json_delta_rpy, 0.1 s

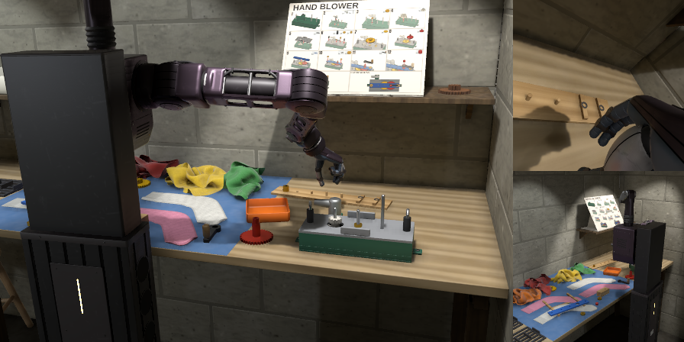R 388 -487 96, 2 -1 -100, 61 -79 2, 32, tips 13 17 104, 20 62 105, 5 61 105, -8 34 55, -18 33 50. Base. Camera -1067 -664 579, 92 25 -29, 25 -97 -4

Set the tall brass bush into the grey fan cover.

{"arm": {"position": {"x": 13.9, "y": 18.3, "z": -4.0}, "rotation": {"roll": 0.1, "pitch": 0.1, "yaw": 1.4}}}
